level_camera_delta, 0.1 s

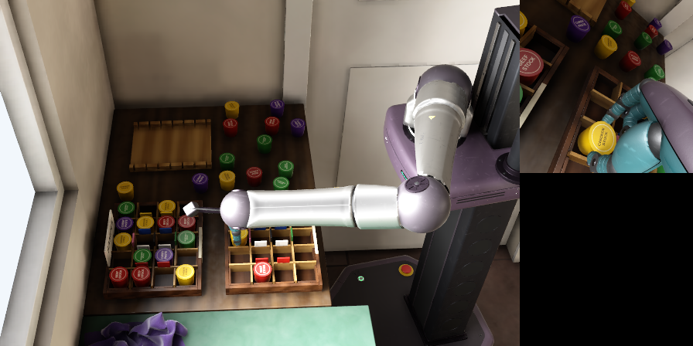R -46 1225 996, 0 100 0, 6 0 100, 22, tips 15 20 125, 15 71 126, 6 44 66, -10 41 59, -22 41 54. Base. Camera 1287, 0 72 69, 100 0 0

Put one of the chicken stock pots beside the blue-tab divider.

R500512500500500500485t501508499i501493499m500500501r500500500l500500500 B500500500
